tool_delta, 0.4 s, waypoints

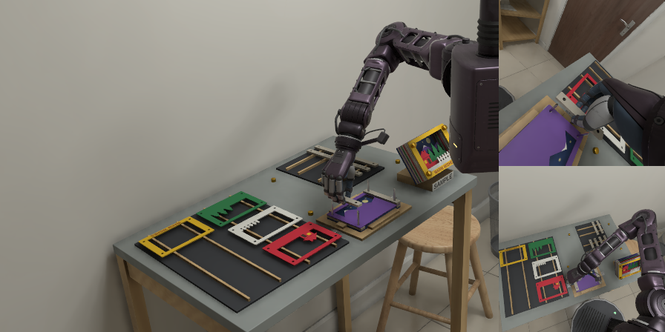R 149 748 1377, 5 100 -3, -66 1 -75, 12, tips 12 26 105, 17 52 105, 4 50 106, -11 48 102, -23 47 91. Base. Camera 834, -5 42 91, 99 11 0

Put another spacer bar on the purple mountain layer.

R502497520500500501488t500511497i500495498m500497499r500498499l500500500 B499500501
